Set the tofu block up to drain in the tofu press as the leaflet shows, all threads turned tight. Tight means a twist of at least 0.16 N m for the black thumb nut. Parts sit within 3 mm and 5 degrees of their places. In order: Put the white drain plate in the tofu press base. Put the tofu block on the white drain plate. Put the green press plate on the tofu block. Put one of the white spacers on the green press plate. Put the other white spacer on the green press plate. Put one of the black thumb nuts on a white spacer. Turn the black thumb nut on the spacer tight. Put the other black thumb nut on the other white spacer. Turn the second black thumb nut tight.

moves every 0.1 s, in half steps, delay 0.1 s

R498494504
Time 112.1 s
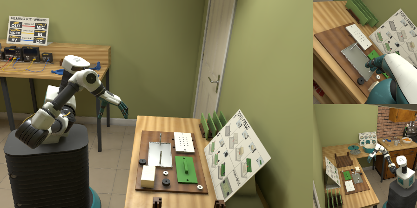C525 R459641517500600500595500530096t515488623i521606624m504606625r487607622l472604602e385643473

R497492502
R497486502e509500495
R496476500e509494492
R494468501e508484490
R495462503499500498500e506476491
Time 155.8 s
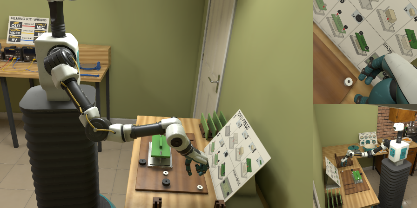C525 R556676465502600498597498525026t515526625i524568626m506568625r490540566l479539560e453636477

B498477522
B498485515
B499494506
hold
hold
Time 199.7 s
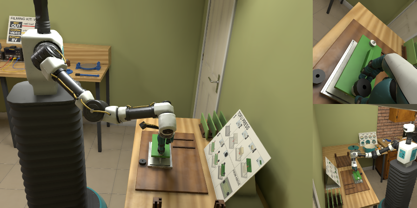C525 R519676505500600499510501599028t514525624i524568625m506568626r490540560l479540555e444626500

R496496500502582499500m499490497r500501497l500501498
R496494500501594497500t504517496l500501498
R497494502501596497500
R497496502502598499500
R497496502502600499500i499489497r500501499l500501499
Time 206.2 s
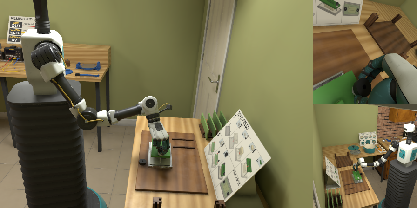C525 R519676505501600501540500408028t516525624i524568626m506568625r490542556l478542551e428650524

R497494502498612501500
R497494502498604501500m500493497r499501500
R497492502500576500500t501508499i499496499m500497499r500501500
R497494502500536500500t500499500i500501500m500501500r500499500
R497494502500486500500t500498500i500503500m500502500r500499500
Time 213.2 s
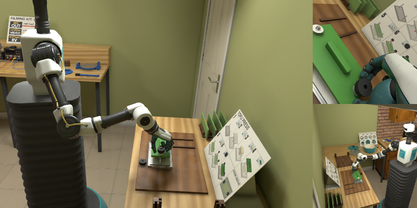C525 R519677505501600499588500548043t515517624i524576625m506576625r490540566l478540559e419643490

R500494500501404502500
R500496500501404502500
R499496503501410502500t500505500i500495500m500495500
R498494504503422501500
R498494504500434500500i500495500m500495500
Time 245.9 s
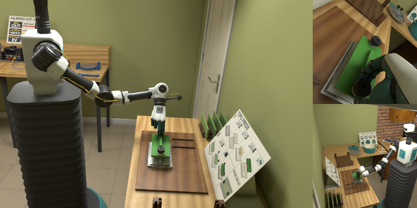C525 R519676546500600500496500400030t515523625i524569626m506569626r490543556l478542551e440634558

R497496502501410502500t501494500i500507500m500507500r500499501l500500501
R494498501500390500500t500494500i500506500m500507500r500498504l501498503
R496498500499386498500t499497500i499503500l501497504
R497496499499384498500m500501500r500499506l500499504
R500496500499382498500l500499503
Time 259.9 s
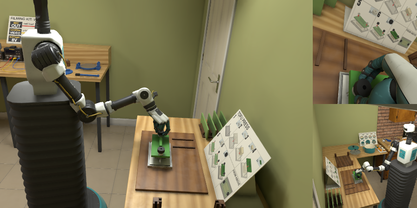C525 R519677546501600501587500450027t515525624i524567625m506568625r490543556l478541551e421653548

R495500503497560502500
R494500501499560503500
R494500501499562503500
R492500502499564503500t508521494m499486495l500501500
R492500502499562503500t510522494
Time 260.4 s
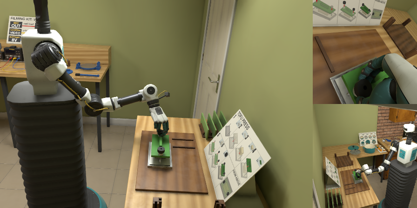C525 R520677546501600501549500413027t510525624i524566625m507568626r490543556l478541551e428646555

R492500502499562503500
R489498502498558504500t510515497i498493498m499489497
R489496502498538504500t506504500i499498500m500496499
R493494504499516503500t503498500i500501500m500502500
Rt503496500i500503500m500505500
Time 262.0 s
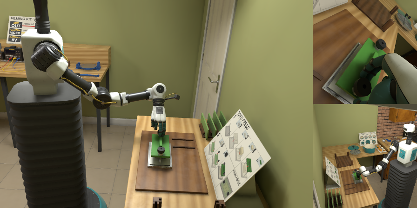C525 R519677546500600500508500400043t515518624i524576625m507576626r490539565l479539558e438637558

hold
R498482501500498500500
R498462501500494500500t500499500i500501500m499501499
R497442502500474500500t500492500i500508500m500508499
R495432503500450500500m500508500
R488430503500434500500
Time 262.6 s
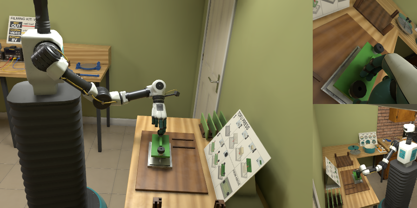C525 R519669546500600500521501402052t515514624i524581625m506581625r490540566l478539559e435639558

R483430503499428498500
R473440505499428498500
R460456508498434501500t500499500
R463474509498454501500
R480488505500478500500
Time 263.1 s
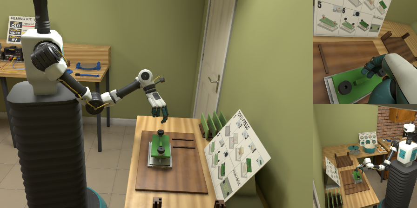C525 R514655547500600500569500428059t515510624i524584625m507584626r490540566l478539559e427646558

R494496501500494500500
hold
hold
hold
hold
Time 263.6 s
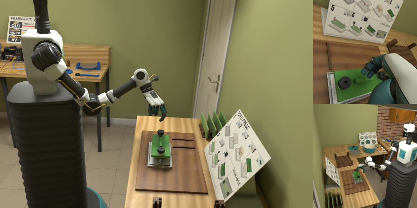C525 R512654547500600500576500435059t515510624i524584625m507584626r490540566l478539559e425647558

hold
hold
hold
hold
hold
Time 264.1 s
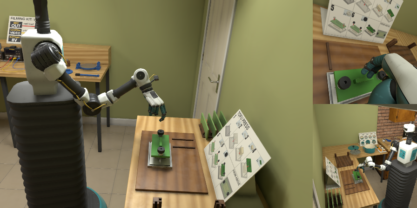C525 R511654547500600500576500435059t515510624i524584625m507584626r490540566l478539559e425647558

hold
hold
hold
hold
hold
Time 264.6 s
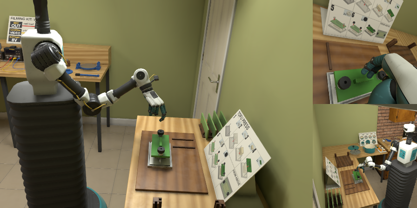C525 R512654547500600500576500435059t515510624i524584625m507584626r490540566l478539559e425647558

done
